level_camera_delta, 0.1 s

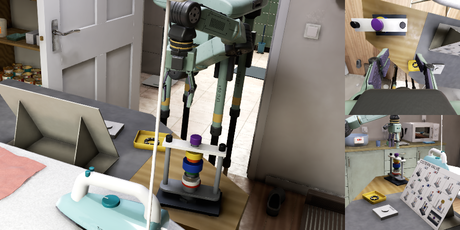R 49 461 1088, 0 100 0, -98 0 20, 65. Camera 760, 3 43 90, 100 -8 0

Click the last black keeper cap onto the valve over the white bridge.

done
